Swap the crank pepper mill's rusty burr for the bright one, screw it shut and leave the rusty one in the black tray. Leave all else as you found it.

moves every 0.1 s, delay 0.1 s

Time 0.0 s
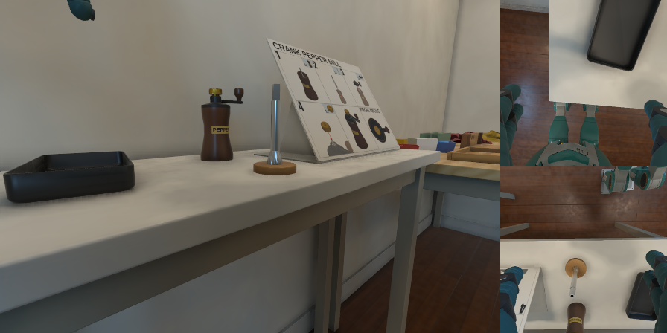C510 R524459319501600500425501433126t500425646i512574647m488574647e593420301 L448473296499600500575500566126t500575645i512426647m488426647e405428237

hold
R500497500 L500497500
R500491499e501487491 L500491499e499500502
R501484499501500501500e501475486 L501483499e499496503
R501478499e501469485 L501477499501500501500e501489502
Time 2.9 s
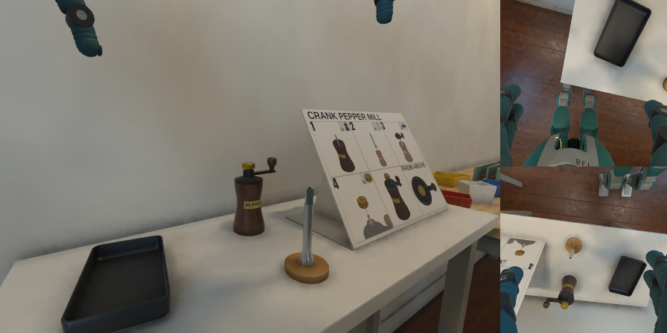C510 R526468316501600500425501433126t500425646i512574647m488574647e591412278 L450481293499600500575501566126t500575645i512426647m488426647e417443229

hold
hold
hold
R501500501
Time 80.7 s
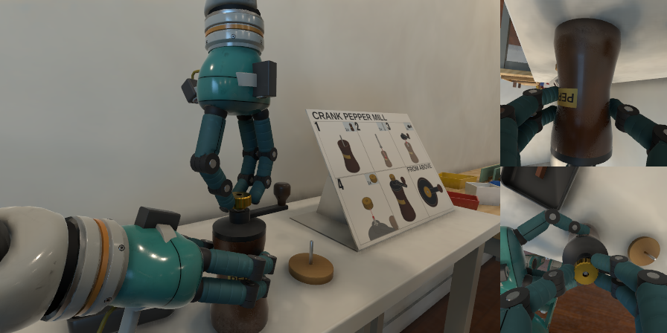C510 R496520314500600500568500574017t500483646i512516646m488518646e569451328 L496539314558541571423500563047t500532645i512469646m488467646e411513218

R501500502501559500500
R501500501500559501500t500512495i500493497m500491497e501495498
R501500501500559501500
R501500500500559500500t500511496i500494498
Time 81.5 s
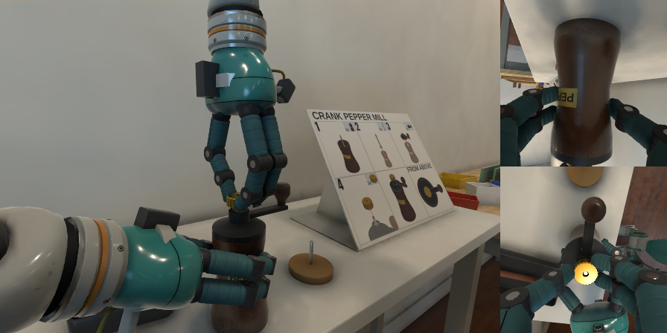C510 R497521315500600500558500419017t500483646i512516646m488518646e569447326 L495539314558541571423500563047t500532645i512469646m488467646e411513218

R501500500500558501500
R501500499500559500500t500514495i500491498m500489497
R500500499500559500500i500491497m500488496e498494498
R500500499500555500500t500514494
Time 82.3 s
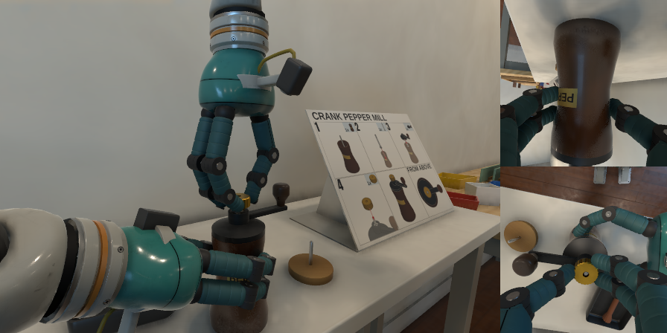C510 R497521314500600500429500430017t500483645i512516646m488518646e569445325 L495539314558541571423500563047t500532645i512469646m488467646e411513218

Rt500511496m500491497
Rt500508497i500495498m500493498
R499500501500502500500t500503499i500498499m500498499
R499500501500503500500t500499500i500501500m500501500
R499500501500500500500t500498500i500502500m500502500
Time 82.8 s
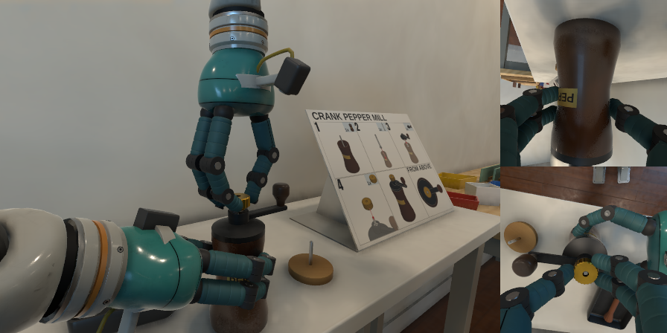C510 R497521314500600500428500431019t500482646i512517646m488519646e569445325 L495539314558541571423500563047t500532645i512469646m488467646e410513218

R499500501500494500500t500497500i500503500m500503500
R499501501500473500500t500496500i500504500m500504500
R500501500500452500500t500494500i500506500m500504500
R500500500500443500500e500503501
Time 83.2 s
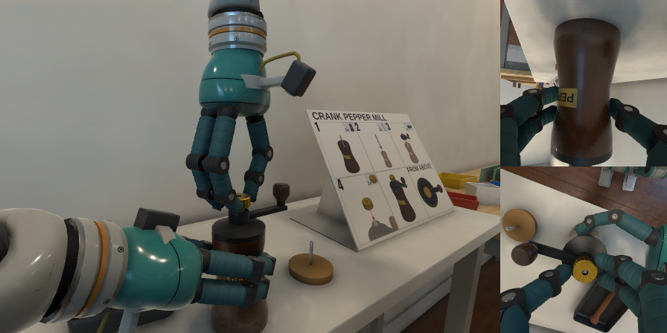C510 R497521315500600500449500414027t500478646i512521647m488522646e569445326 L495539314558541571423500563047t500532645i512469646m488467646e411513218

R499500500500441500500i500503500
R499500500500441499500
R500500500500440499500e500502501
R500500500500440500500
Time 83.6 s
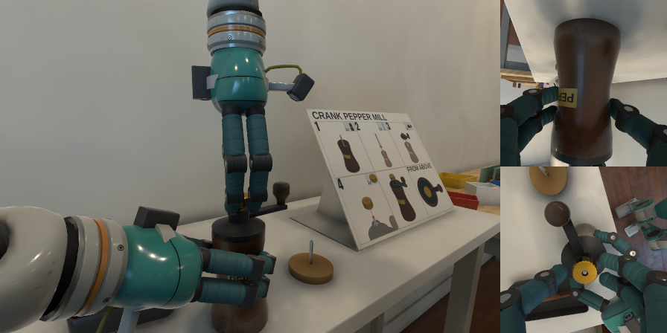C510 R497521315500600500535500406033t500474646i512525647m488524646e569447326 L495539314558541571423500563047t500532645i512469646m488467646e410513218

R499500500500440500500
R500501499500440500500
R500500499500440500500e499501500
R500500500500441499500
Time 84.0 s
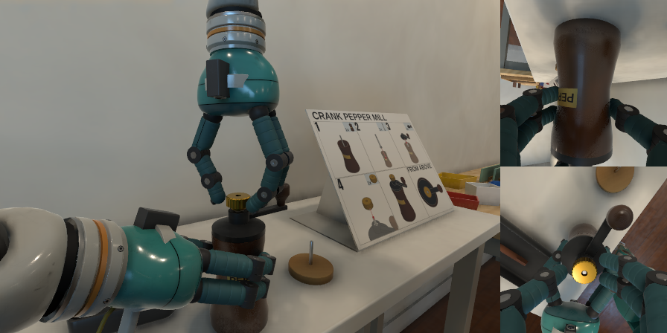C510 R497521314500600500595500469034t500474646i512525647m488524646e569449327 L495539314558541571423501563047t500532645i512469646m488467646e411513218

R499500500500441499500
R500501500500440500500
R500500499500440500500
R501500499500440500500e501501500
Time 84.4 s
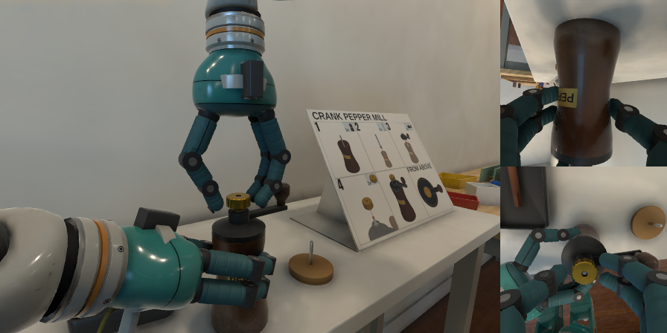C510 R497521314500600500583500555034t500474646i512525647m488524646e569451328 L495539314558541571423500563047t500532645i512469646m488467646e411513218

R501500500500441499500
R501499500500441499500
R501500500499440499500
R500500500499440500500e501504501
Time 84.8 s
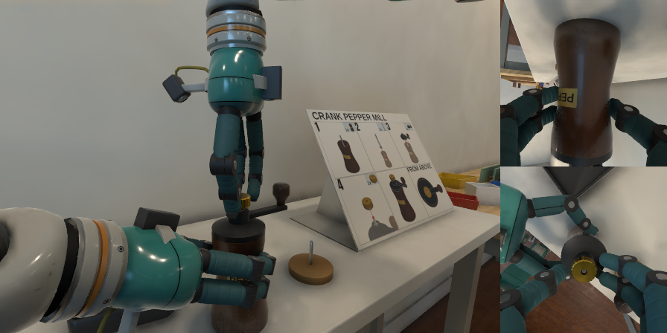C510 R497521314501600500509500600034t500474646i512525647m488524646e569452328 L495539314558541571423500563047t500532645i512469646m488467646e411513218

R500501500500441500500
R501500500500441500500e501502500
R501500501500444500500
R500500501500465500500
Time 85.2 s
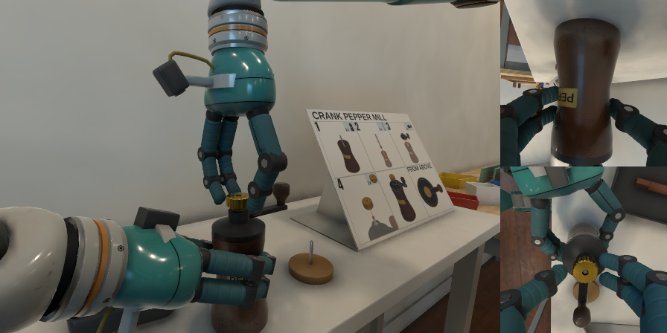C510 R497521314500600500428500570034t500474646i512525647m488524646e570454328 L495539314558541571423500563047t500532645i512469646m488467646e410513218

hold
R499500500500498500500
hold
hold
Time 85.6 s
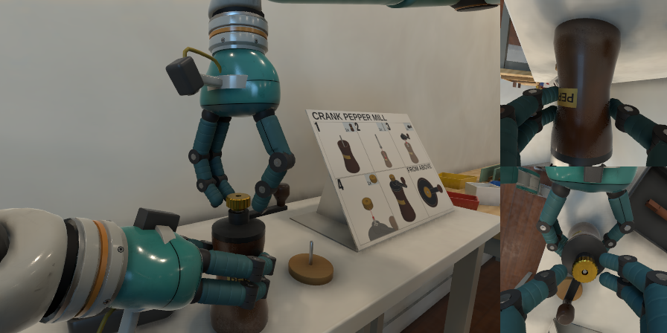C510 R497521314500600501415500553034t500474646i512525647m488524646e570454328 L495539314558541571423500563047t500532645i512469646m488467646e411513218

Rt500505499i500496500m500496500
Rt500506499i500495500
Rt500506500i500495500m500495500
Rt500505500i500495500m500495500
Rt500504500i500495500m500495500
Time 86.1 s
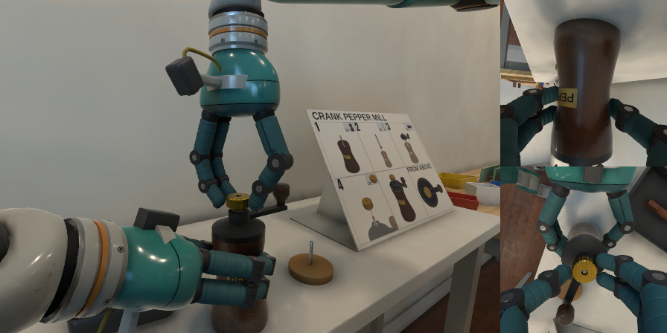C510 R497521314500600500415500553024t500479645i512520647m488521646e570454328 L495539314558541571423500563047t500532645i512469646m488467646e411513218

Rt500503499i500498499m500499499
R500500500t500509497i500494498m500495498
Rt500515493i500489495m500490496
R500500500500504500500t500516493i500488495m500489496
R499499500500525500500t500516493i500487495m500488496
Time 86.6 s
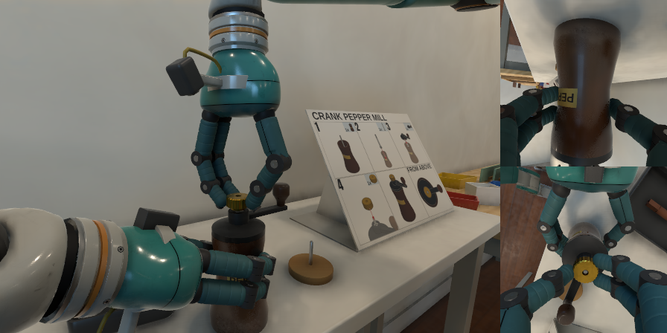C510 R497521314500600500416500554017t500483645i512518646m488517646e570454328 L495539314558541571423500563047t500532645i512469646m488467646e411513218

R499499500500547500500e499495499
R499499500500558500500i500487496m500490497
R499499500500560500500
R499499500500559501500e499494498
